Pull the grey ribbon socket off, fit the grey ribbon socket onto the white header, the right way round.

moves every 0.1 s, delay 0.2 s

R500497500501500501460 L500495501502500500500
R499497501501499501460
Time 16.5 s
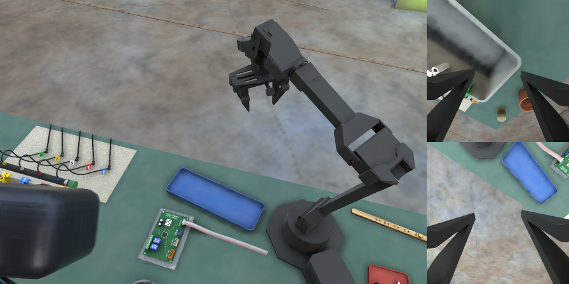C550 R526643399500600499404500471066 L312674363500600499404500472066

R497497502502497501460
R495498502502493501464
R491499503501489501500
R488501503500484501500
R486503503500480501500
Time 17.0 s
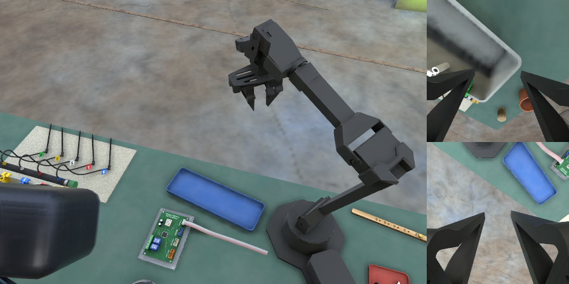C550 R525644399500600499406500466028 L312674363501600499404500472066

R482505502500474501500
R479507502500469501500
R474509501499464501500
R470511500498460501500
R467513499497456501500
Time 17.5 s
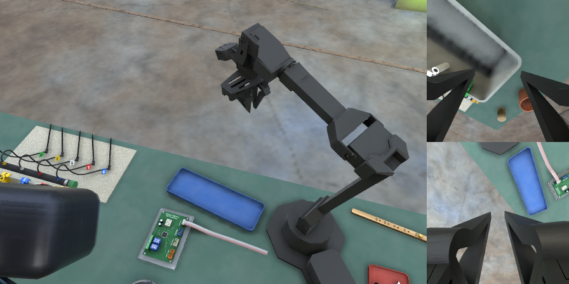C550 R519647400502600497426499433019 L312674363501600499404500472066

R465514498497452501500
R464516497497450502500
R463517495497450502500
R463517493496450502500
R464518491496450502500
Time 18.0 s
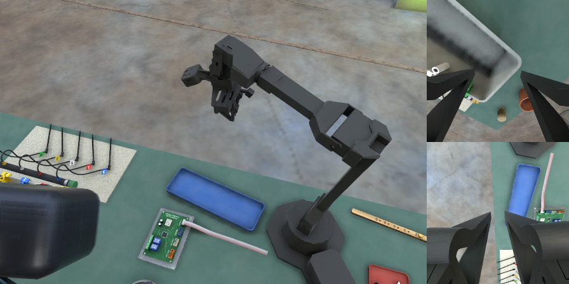C550 R506655399506600493485494401019 L312674363501600499404500472066

R465519489495449503500
R466519487495450503500
R466519485494450503500
R466520484494450503500
R467520482494450503500
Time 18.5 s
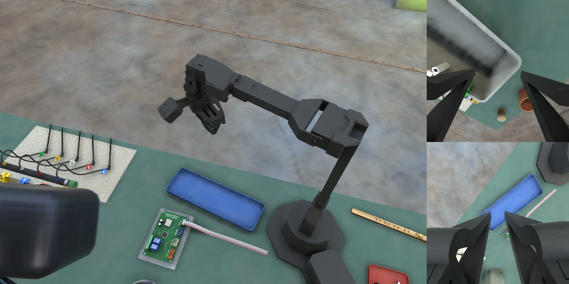C550 R493665394511599490555485417019 L312674363501600499404500471066

R467521481493450504500
R468521478493451504500
R469521477492451504500
R470522475492451503500
R471523474492450503500
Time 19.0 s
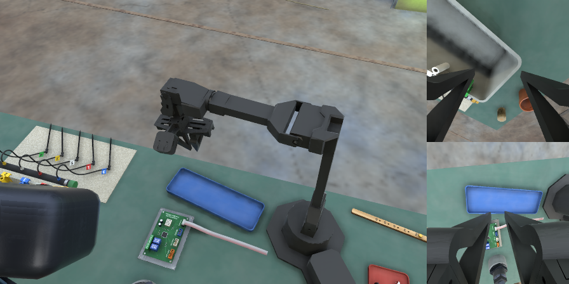C550 R482675386517598488595481477019 L312674363501600499404500471066

R473523473491451503500
R475523473491453503500
R477522473491456503500
R479520474491459503500
R481518475491462503500
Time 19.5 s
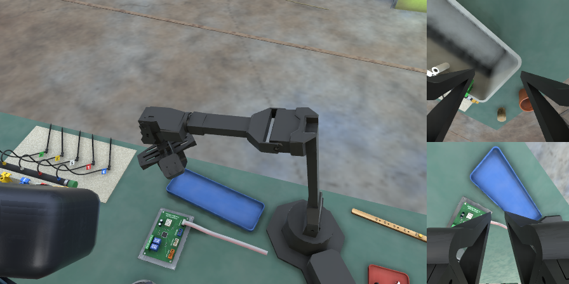C550 R472686375524596489587484546019 L312674363501600499404500471066

R483516477492465503500
R485515479493468503500
R487513481493472503500
R488511483494476503500
R489509485495479503500
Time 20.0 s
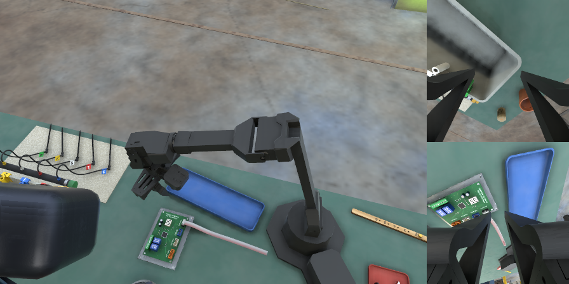C550 R468695365529595490553493584019 L312674363501600499404500471066

R491507488496483502500
R492505489496486502500
R493502492497489502500
R493500494498492503500
hold
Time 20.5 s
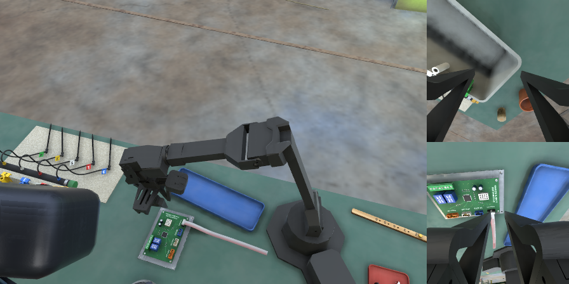C550 R466700360531595491532499595019 L312674363501600499404500471066

hold
hold
R495496499500499502500
hold
hold
hold
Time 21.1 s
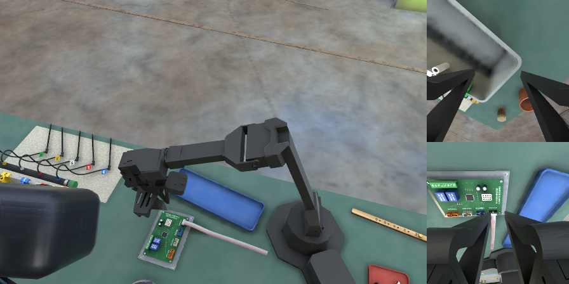C550 R465701360531595491528500596019 L312674363501600499404500471066

R500493499500500504500
R505493499500502506500
R512498497500503508500
R516502495499505510500
R517508494499506511500
R517512494499506511500
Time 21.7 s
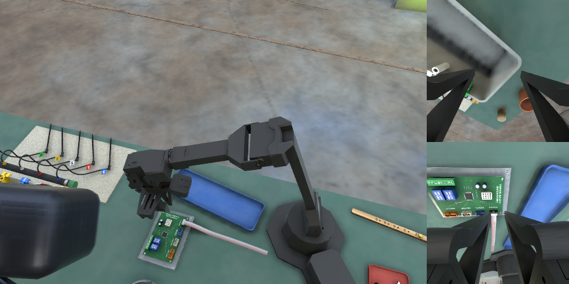C550 R469703359527596490530502595019 L312674363501600499404500471066

R515511493499505509500
R512507493499503508500
R508503494
R504499496
hold
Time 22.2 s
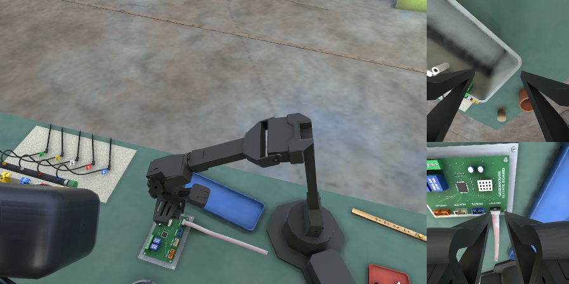C550 R475710356519597487535506593019 L312674363501600499404500471066

hold
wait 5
R498498496500501502500
R499503495500501501500
R499504495
hold
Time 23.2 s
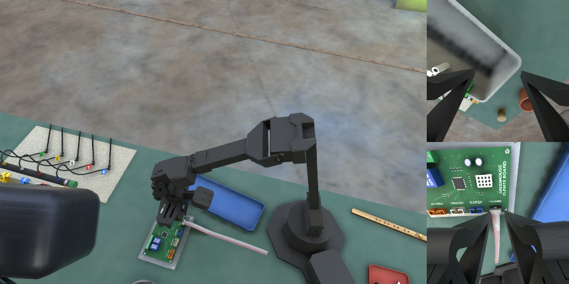C550 R476712356518597487536506593019 L312674363501600499404500471066

hold
hold
R500502498500500500500
R501505498500500499500
R502506498499500498500
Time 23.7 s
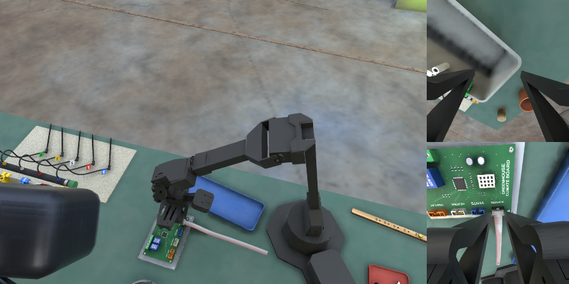C550 R476713355518598487536506593019 L312674363501600499404500471066

R501505498
R501504499
R501503499500500499500
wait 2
R501503499500500499481
hold
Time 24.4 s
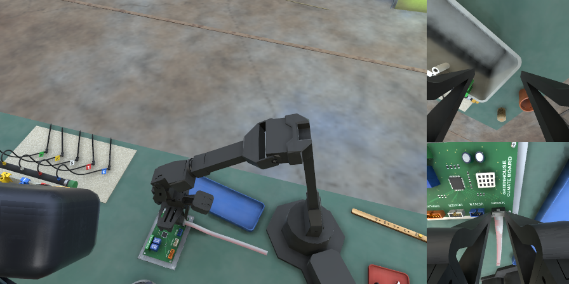C550 R476714355520597486536506593019 L312674363501600499404500471066

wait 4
R497494499500500502500
R495485499500500504500
R494480499
R494476499
R494473499
R494471499
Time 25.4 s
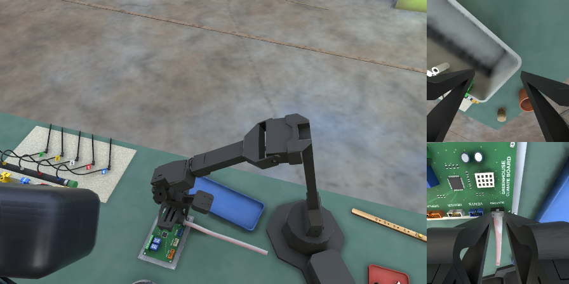C550 R477714355520597486536505593016 L312674363501600499404500471066

R494473499
R494480499
R494483499
hold
hold
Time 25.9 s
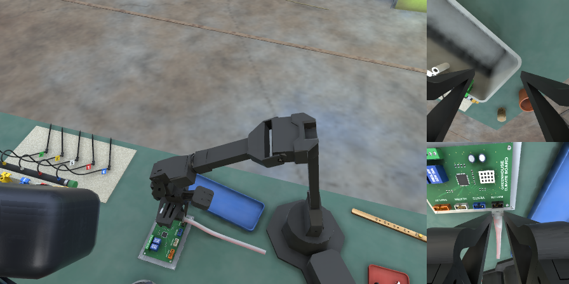C550 R477709355520597486536506593016 L312674363501600499404500471066

hold
R494491494500500503500
R493494487500500502500
R490497476
R487500468
R486503467
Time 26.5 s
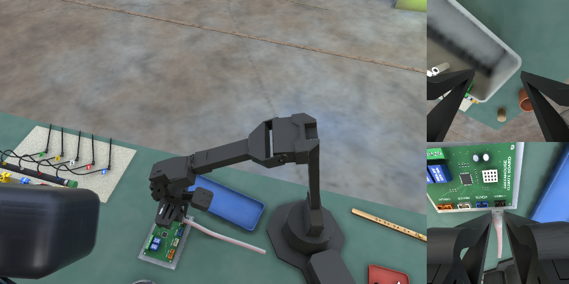C550 R476708352520597486537506593016 L312674363501600499404500471066

R486503470
R487502479500500503500
R489501486
R491499492
hold
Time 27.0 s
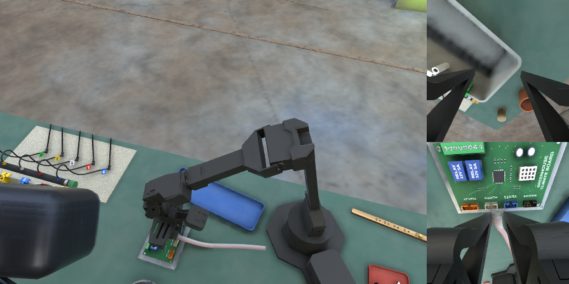C550 R473711341520597487536505593016 L312674363501600499404500471066

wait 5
R493496498
R492497497
hold
R493497497
R495500497500500501500
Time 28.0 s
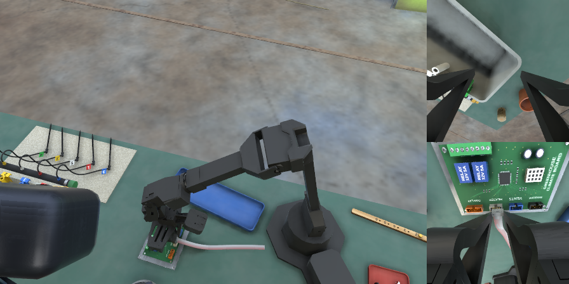C550 R472712341519597487536505593016 L312674363501600499404500471066

R496502498500501500500
R496502498
hold
hold
R496500499
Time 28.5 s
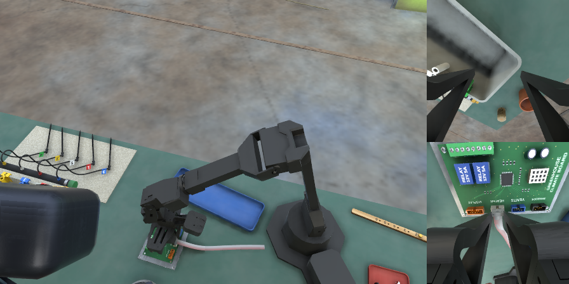C550 R472713340520597487537505593016 L312674362501600499404500471066

R497501499500500500500
R498503499
R499505500
R500507500500500499500
R501509501
R502510501
R503508501500500499500
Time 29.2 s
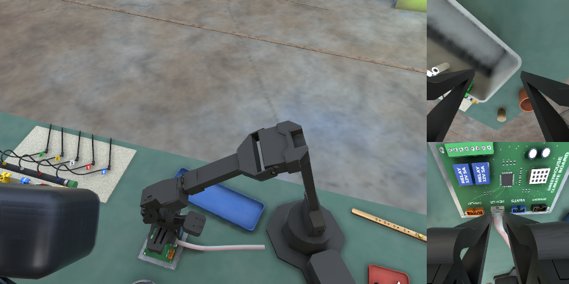C550 R472714340521597487537505593016 L312674362501600499404500471066

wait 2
R500502500500500500500
R498497500
R497493500500500501500
R495491500
R495491500500500502500
hold
R495491500
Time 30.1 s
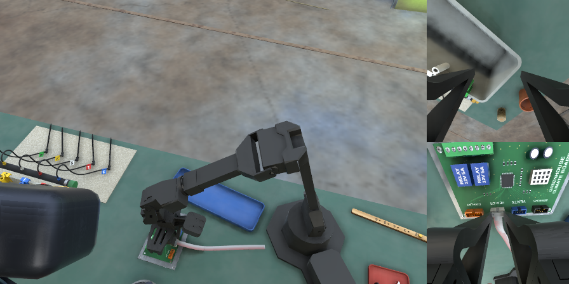C550 R472714340521597487537505593016 L312674362501600499404500471066

hold
R495491500500500502510
R495491500500500502508
hold
hold
hold
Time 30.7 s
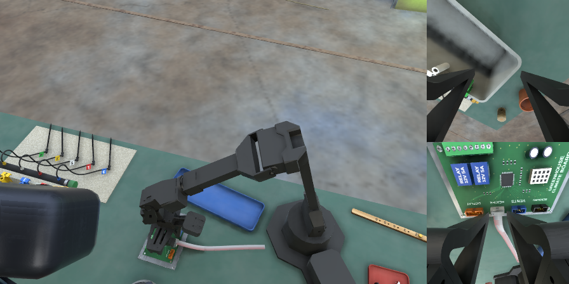C550 R472714340522597487537504593024 L312674362501600499404500471066

hold
R494486500500500503500
R495478500500500504500
R498468500
R502458500500500505516
R510456500500500504500
R517459500500500503500
R518467500
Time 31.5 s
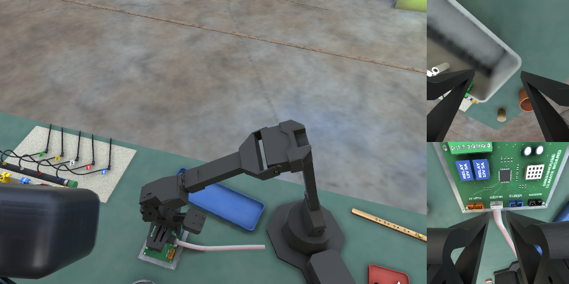C550 R474708340522597487536505593033 L312674362501600499404500471066

R516476500
R510483500
hold
hold
hold
